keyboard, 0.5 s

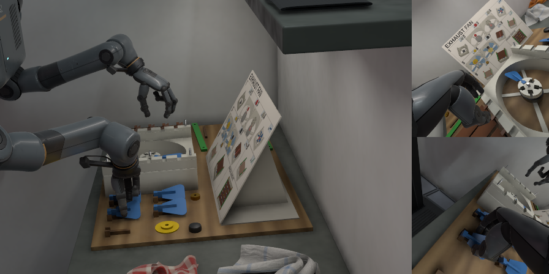R -242 705 1375, 1 99 -12, -8 12 99, 25, tips 17 26 124, 25 68 124, 6 67 125, -13 40 67. L -177 581 1739, 1 100 0, -98 0 20, 43, tips 17 -17 124, 26 -77 125, 6 -77 124, -13 -40 67. Base. Camera 741, -2 36 93, 100 5 0

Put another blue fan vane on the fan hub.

R> x10 index -1 -6 0 middle 0 -9 0
